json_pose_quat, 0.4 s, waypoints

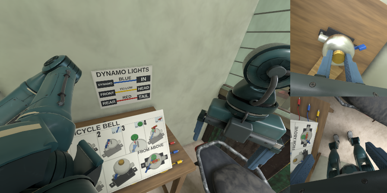R 352 6 337, 0 0 -100, 0 -100 0, 110. L -49 557 132, 0 0 -100, -94 35 0, 26. Base. Camera 100 55 589, 68 53 -51, 62 -79 0
{"right": {"position": [0.352, 0.006, 0.337], "rotation": [0.000, 1.000, 0.000, 0.000], "gripper": 0.110}, "left": {"position": [-0.049, 0.557, 0.132], "rotation": [0.002, 0.570, -0.821, -0.001], "gripper": 0.026}, "base": [0.000, 0.000, 0.000]}

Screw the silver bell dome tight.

{"left": {"position": [-0.051, 0.558, 0.132], "rotation": [0.001, 0.166, -0.986, -0.002], "gripper": 0.000}}
